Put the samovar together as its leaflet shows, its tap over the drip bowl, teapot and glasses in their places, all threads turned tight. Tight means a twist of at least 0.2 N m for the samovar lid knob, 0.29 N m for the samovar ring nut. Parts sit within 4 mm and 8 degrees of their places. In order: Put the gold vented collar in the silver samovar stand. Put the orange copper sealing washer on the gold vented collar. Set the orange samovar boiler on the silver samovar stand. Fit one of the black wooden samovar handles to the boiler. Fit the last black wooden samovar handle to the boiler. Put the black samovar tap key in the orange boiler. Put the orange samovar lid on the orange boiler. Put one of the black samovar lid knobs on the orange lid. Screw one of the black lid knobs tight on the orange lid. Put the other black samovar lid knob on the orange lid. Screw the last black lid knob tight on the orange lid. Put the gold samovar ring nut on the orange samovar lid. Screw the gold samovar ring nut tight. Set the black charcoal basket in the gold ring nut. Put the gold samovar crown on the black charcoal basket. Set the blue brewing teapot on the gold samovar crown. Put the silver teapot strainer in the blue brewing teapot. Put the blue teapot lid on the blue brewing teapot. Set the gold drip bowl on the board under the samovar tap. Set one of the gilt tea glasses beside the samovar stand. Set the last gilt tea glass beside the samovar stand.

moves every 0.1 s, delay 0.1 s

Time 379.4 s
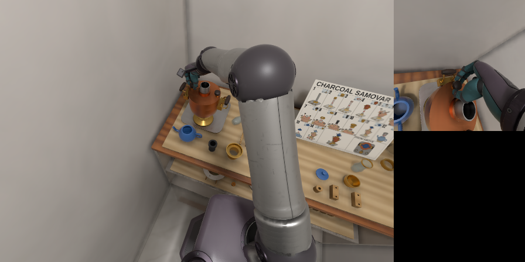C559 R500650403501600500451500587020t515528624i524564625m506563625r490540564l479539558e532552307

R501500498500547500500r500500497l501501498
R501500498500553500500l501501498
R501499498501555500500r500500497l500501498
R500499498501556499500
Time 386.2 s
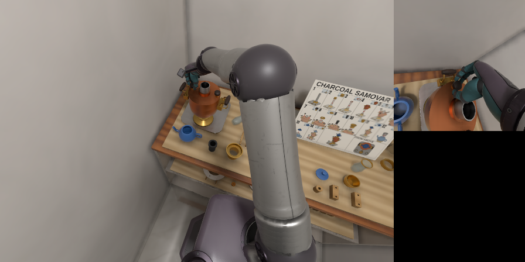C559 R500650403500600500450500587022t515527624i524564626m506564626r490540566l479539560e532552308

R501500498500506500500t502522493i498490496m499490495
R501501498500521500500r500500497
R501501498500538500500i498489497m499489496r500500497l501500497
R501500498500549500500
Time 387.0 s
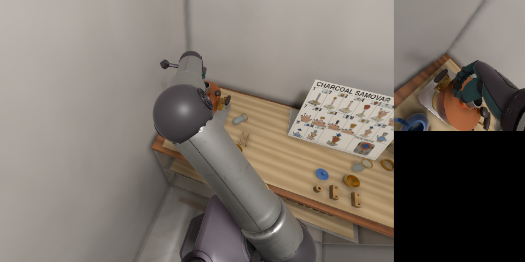C559 R500651404499600499522501598019t515529624i524563625m506563625r490540559l479539554e501561296

R500499498501529499500r500501498l500501498
hold
R501499498
Rr499501499l500501499
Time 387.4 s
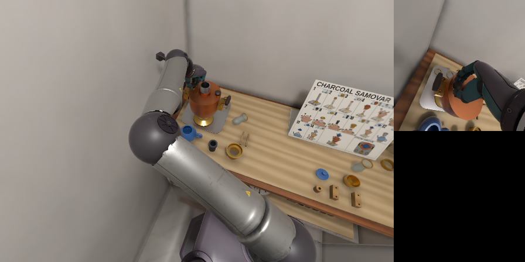C559 R500651403500600500553500585019t513529624i524563625m506563625r491540557l479540552e488576292

R501499498500500499500
hold
Rt503513497i499493498m500493498r500501500
Rt501503499i500498499m500498499r501500500
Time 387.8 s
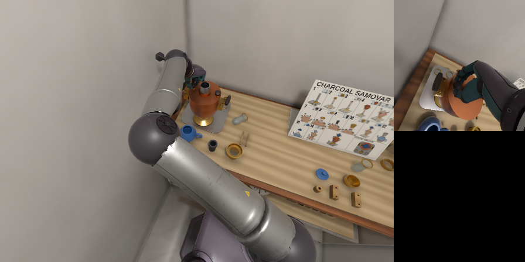C559 R500651403501600500553499585019t513529624i524563626m506563626r490541556l478541551e487576292

R501499498500494500500t500498500i500502500m500501500
R501499498499476500500t500497500i500504500m500504500r500499500
R502500499499458501500t500496500i499504500m500504500
R502500499499447501500
R501499499501444501500t500499500
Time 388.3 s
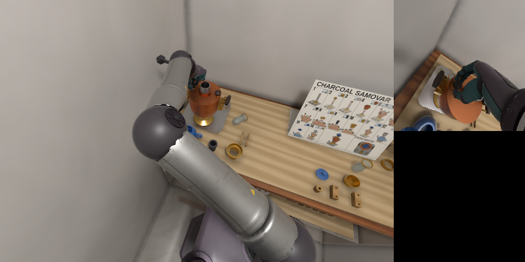C559 R500651403501600499533501594026t514526624i524567626m506567626r490541557l478541551e493569293

R499497499501444501500i500501500m500501500r500499502l500499504
R498495500502446501500t501500500r500501504l500499503
R499493501502458501500t501500500r500501504
R499493501502475501500r500500503l500500503
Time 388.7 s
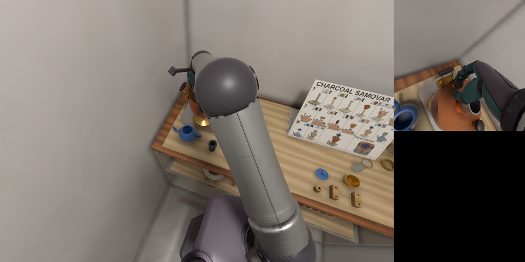C559 R500652403501600498470502595029t514525624i523568626m506569626r490540558l478540554e521553304

Rr500499504
Rr500499505l500500503
Rr500501503
R502499499500500501500r500500502l500500502
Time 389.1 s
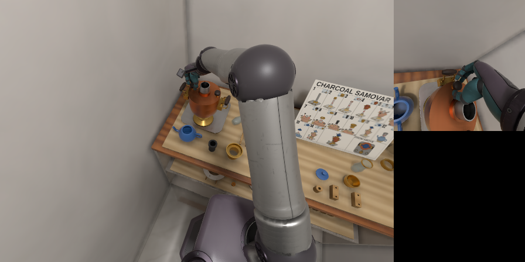C559 R499651404501600500450500587029t514525624i523568626m506569626r490540563l478540557e532552308

hold
R501499498
Rt501504501i500495500m501494500r500500501l501499501
R501499498l501499501
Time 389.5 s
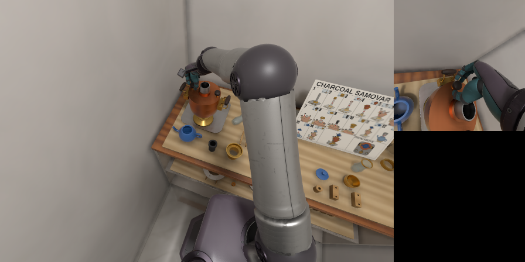C559 R500651404500600500450500587029t514525624i523568626m506569626r490540566l478540558e533552308

R502499498i500494500m500494500
R502499498500501500500t500500499i500494500m500498500
Rt501510498i500495499m499495498r500500499
Rt502522493i499490496m499489495r500500497l500500498
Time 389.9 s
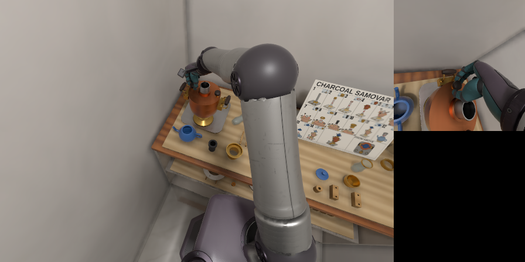C559 R500650403500600500450500587022t515527625i524564626m506564626r490540566l479539559e533552308

R501499498500501500500t503533488i497485494m499484492
Rt502527490i497486495m500486494r500500497l501500497
R501499499500505500500t502527490i497485495m500485494r500500497
R501499499500515500500t503528489l501501498
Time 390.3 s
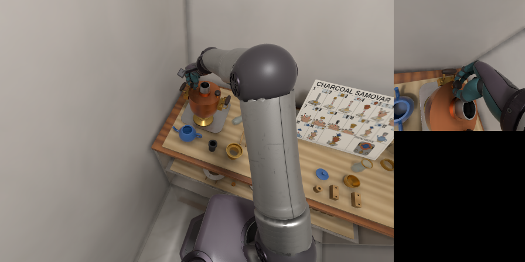C559 R500651403500600500451500587018t515530624i524564625m506563625r491540563l479539557e533552307

R501500498500526500500i498484494m499484493r500500497l500500498
R501500498500534500500t504530488r500500497l500500498
R501500498501538500500i497483494m499483492l500500498e425522473
R501499499501540499500t506530488r499501497l500501498
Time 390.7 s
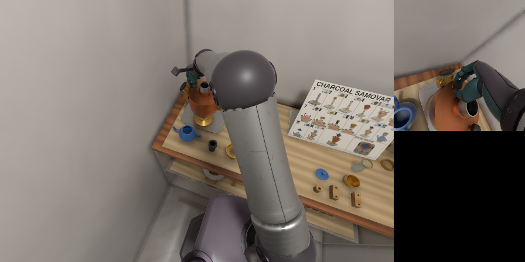C559 R500651403500600499473501596018t513530624i525563625m506564626r491540560l479539555e521552303

R501499499501541499500m500482492l500501498
R501499499500541499500l500501498
R501498498501537499500
R500498498501525499500t509531487r500501499l500501499
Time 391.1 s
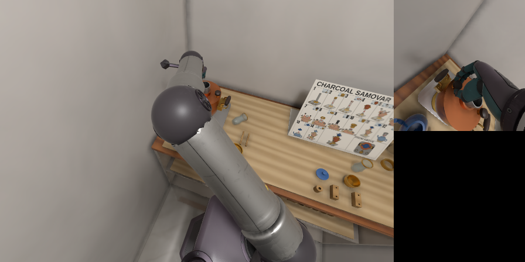C559 R500650404500600500519500598018t511530624i524562625m507564626r490541557l479541552e498563294

hold
R501499497500505500500t513531487m498481491r500502499
hold
hold
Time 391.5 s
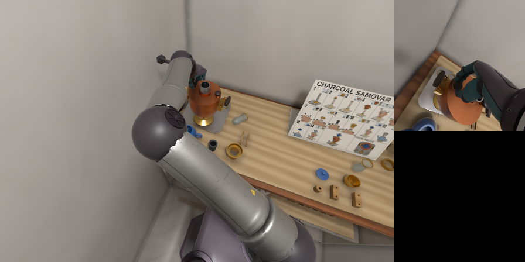C559 R500650404500600501539499592017t509531624i525562625m507564626r490542556l478542551e490571292

R501499498499509500500
R501499498499517500500t514531487i496484494
R501499498500524500500
R501499498500525500500
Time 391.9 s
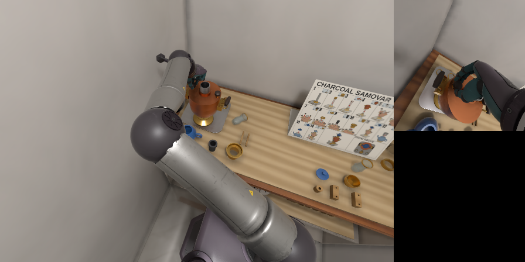C559 R500650404500600501547500589017t510531624i524562625m507564626r490542556l478542551e489574292

R501499497500518500500t515531487
hold
R501499497499504500500
Rt516531486i497483493m498480490
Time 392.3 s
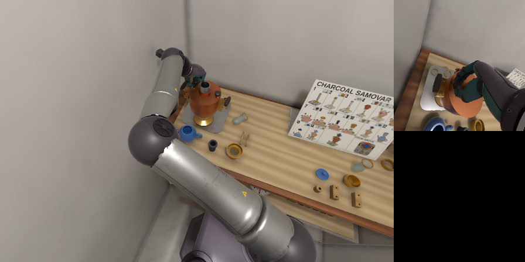C559 R500650404500600501564499577018t510531624i524562625m507564626r490542556l478542551e486580292

R501499497
Rt517531486
Ri496481492m501483492
hold
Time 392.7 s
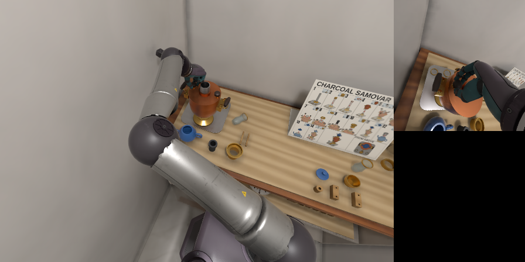C559 R500650404500600501565499576016t512532624i525564626m503562625r490542556l478542551e485580293

hold
R500499497499492500500t514530487i495479492
R499498498499483500500
R499498497500475500500
R499498497500474500500
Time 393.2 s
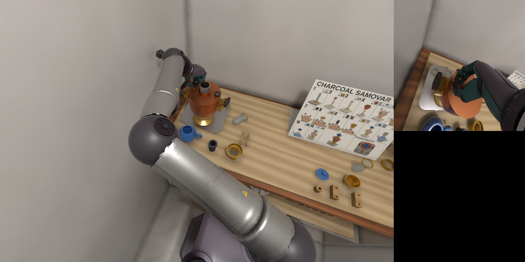C559 R501650403501600500559499581017t515531624i525565626m504562625r490542556l478542551e486578292

R499498497500481500500t511530487m501486493
hold
Rt507530487m501488494
hold
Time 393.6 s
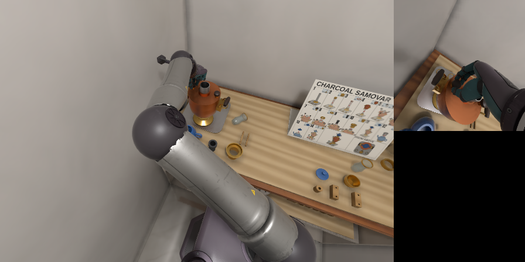C559 R501650403501600500539499592016t520531624i524566626m505560625r490542556l478542551e490570292

R497498498500499501500t505529488i496477491
hold
hold
Rt504529487i498477491
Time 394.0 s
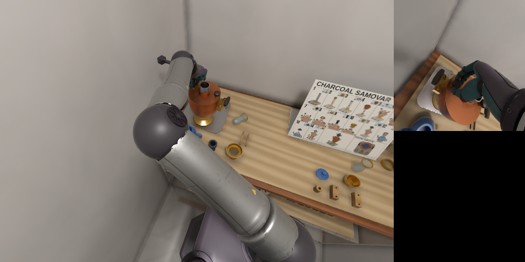C559 R501650403501600501538499593017t519531624i522566626m505560625r490542556l478542551e491570292

R497498498500499500500
R497498497500497500500t503529488
R497498497500495500500
R496498496500494501500
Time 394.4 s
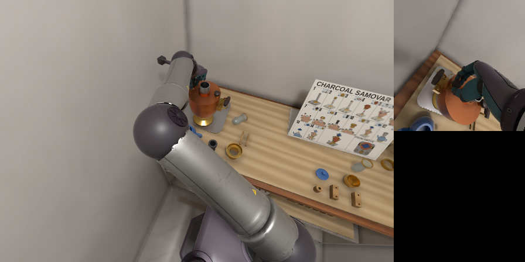C559 R501650403501600500536499593017t519531624i523566626m505560625r490542556l478542551e491570292

R496498496500494501500t502529488
R496498495500493501500
R497498496500494500500
Rt501529488
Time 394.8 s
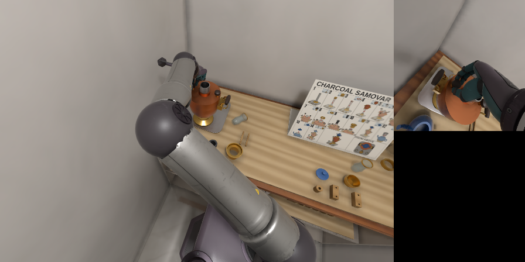C559 R500650402500600501530499595017t519531624i523566626m505560625r490542556l478542551e493567292

hold
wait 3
Rt500529488m500489495
hold
hold
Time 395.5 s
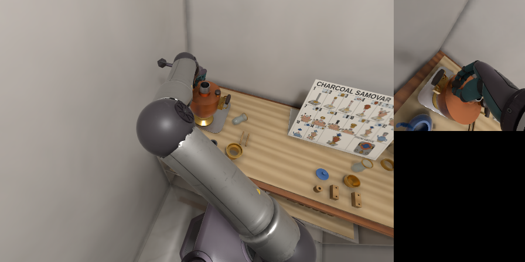C559 R500650402501600500528499596017t518531624i523566626m505560625r490542556l478542551e493566292

hold
Rt499529488i497477491
hold
hold
R499498500500501501500
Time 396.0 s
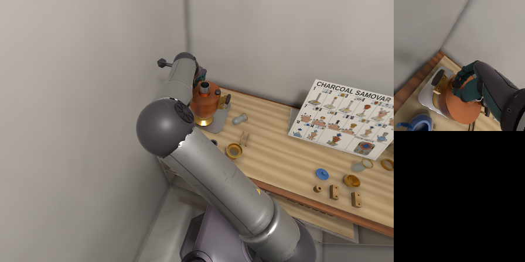C559 R500650402501600500528500596017t517531624i524565626m505560625r490542556l478542551e494566292

R500498501500503501500
R500498502500504500500
R500498502500504500500
Rt499529488m501489495
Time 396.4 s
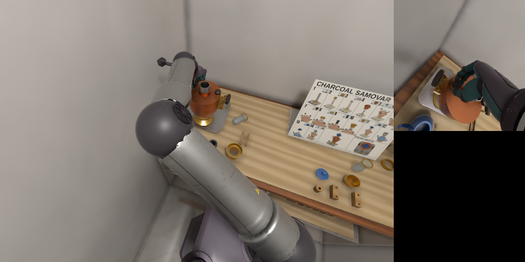C559 R500650402500600500532500595017t516531624i524565626m505560625r490542556l478542551e493567292

hold
hold
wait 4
R499498500501500500500
R499498500501501500500t498530487m500490495
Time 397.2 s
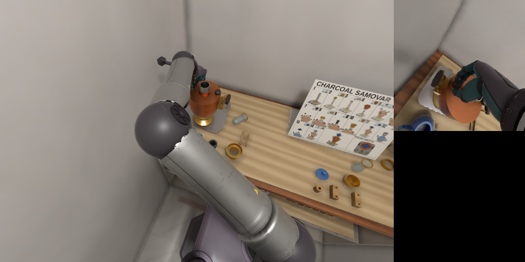C559 R500650403500600500534500594017t516530624i524564626m506560625r490542556l478542551e492568292

R500498501
R500498501500501500500
hold
hold
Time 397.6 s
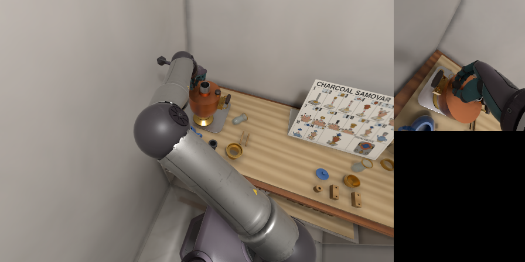C559 R500650403501600500536500593017t515530624i524564625m506560625r490542556l478542551e492569292

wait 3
R500498501500500500500
R500498501500501500500
hold
hold
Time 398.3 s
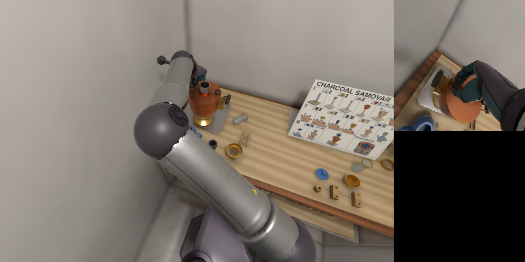C559 R500650403501600500537500593017t515530624i524564625m506560625r490542556l478542551e491570293

hold
hold
Rm500491496
hold
R500498500501500501500
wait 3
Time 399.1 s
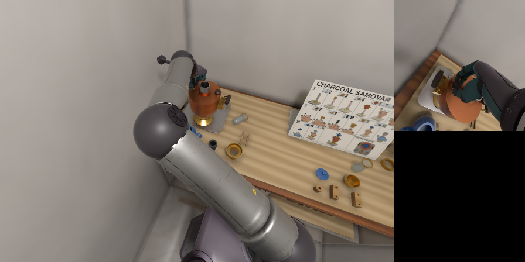C559 R500650403500600500538500592017t515530624i524564625m506560625r490542556l478542551e491570292

Rt498516495i498489496m500495498
Rt501500500i500499500m500499500
Rt500498500i500502500m500502500
R500498500t500496500i500504500m500505500
Rt500494500i500509500m500511500r500499502l500499501
Ri500506500m501511500r500497503l500499504
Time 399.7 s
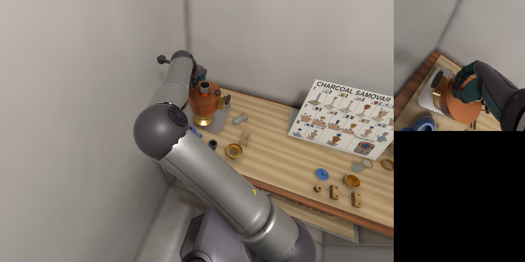C559 R500650403500600500538500592023t515526625i524566625m506562625r490542556l478542551e491570292

Rt500497500m501507500r500498506l500499503
Rm501502500r500499504l501499505
R500494499t500501500r500500503l500500503
R500486499m500499500r500500502l500500503
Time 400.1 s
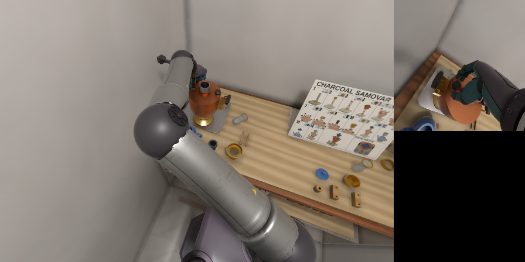C559 R500650404500600500538500593035t515522624i524572625m506572625r490540561l478540555e491570292

R501479499r500500502l500500502e500496496
R501475498r500500502
R501478498r500500502
Rr500500502l501500501
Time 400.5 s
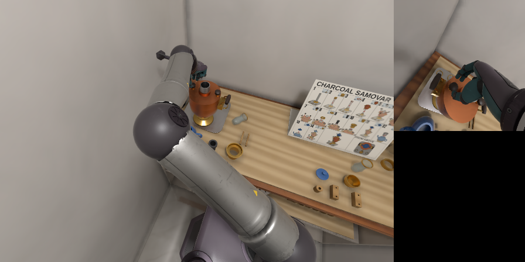C559 R500645404500600500538500593034t515522625i524572625m506571625r490540564l478540558e492568291

R501494499
Rl500499501
Rl500499501
hold
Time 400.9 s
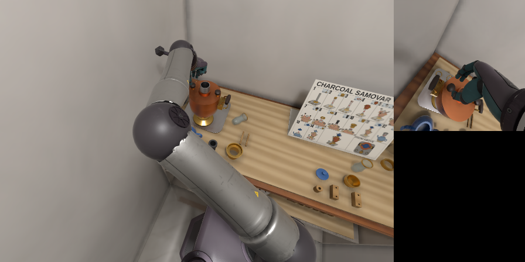C559 R500642404500600500538500593034t515522625i524572625m506571625r490540566l479539559e492567291

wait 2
R504490495t500488500i500511500m500512500
R508480490t500480500i500520500m500520500
R519470480i500518500
R530468471
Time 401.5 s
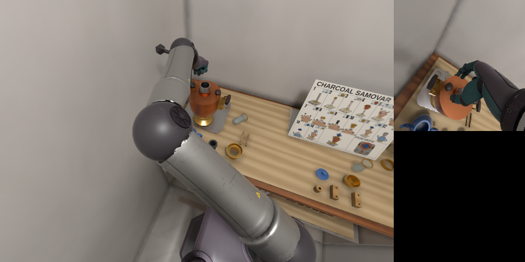C559 R502638402500600500538500593061t515509625i524585626m507585625r490540566l478539560e493565289

R543477462
R552491456
R557507452
R558518451
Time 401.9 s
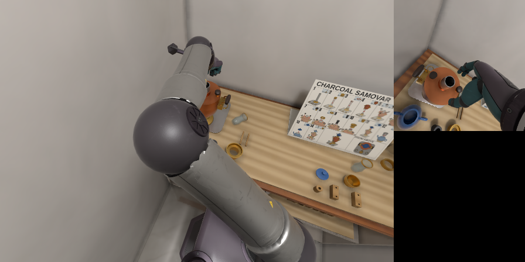C559 R516632390500600501538499593074t515502625i524591626m507591625r490540566l478539560e498553281

R555527452500502499500
R553532452500505499500
R551536453499509499500
R551538453499512500500
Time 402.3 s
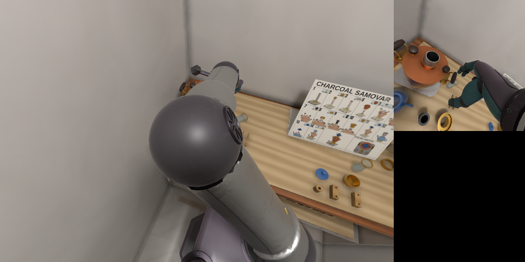C559 R534641375500600501541499591074t515502625i524591626m507591625r490540566l478539560e506544275

R550539454500514500500
R549538454500515500500
R547534456500514500500
R543529460500512500500
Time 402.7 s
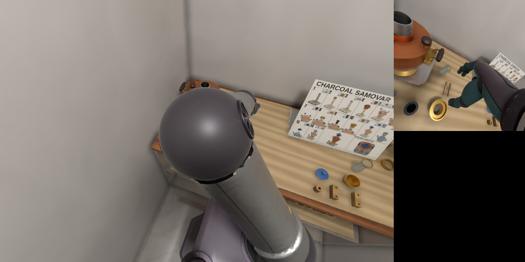C559 R551654360500600500555500584074t515502625i524591626m507591625r490540566l478539560e509543276

R536522467500509500500
R528515474
R517508484500503499500
hold
